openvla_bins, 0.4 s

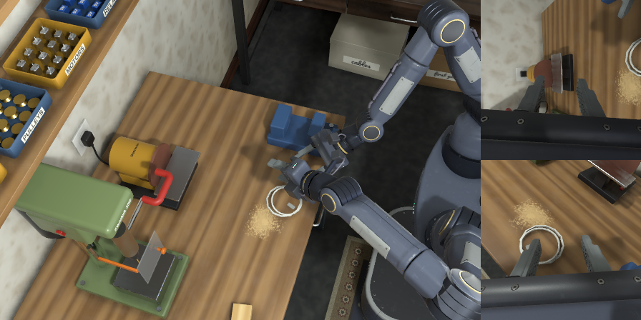R 170 22 1519, -76 50 41, -45 -86 22, 55. L 94 26 1348, -55 -23 80, 52 66 54, 44. Camera 1444, -8 -51 -86

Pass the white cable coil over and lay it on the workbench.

done
